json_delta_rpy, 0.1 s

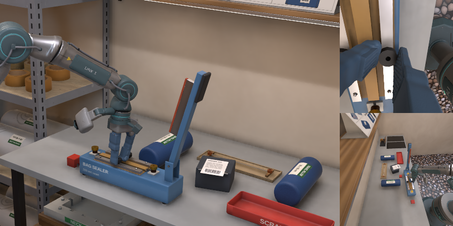R 370 -412 97, -10 7 -99, -85 51 12, 22. Base. Camera -1103 -1044 854, 90 27 -34, 31 -95 4

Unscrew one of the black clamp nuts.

{"arm": {"position": {"x": -0.1, "y": -2.4, "z": 0.0}, "rotation": {"roll": 0.2, "pitch": -0.4, "yaw": 12.4}, "grip": 0.00}}
